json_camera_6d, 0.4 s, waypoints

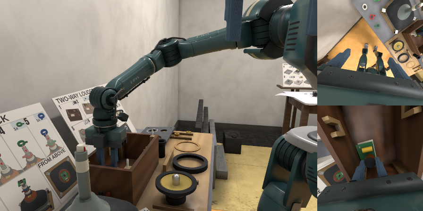R -151 182 673, 1 97 22, 96 5 -26, 30. L 131 -93 271, 1 97 23, -38 -21 90, 110. Base. Camera 417, -1 -97 -23
{"right": {"position": [-0.151, 0.182, 0.673], "rotation": [0.268, -0.219, 0.938, 0.963, 0.052, -0.263], "gripper": 0.030}, "left": {"position": [0.131, -0.093, 0.271], "rotation": [-0.926, 0.095, -0.366, -0.378, -0.209, 0.902], "gripper": 0.110}, "base": [0.000, 0.000, 0.000]}

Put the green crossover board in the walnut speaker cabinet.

{"right": {"position": [-0.151, 0.195, 0.677], "rotation": [0.268, -0.219, 0.938, 0.963, 0.055, -0.263], "gripper": 0.000}, "left": {"position": [0.131, -0.093, 0.271], "rotation": [-0.926, 0.094, -0.366, -0.378, -0.209, 0.902], "gripper": 0.110}, "base": [0.000, 0.000, 0.000]}
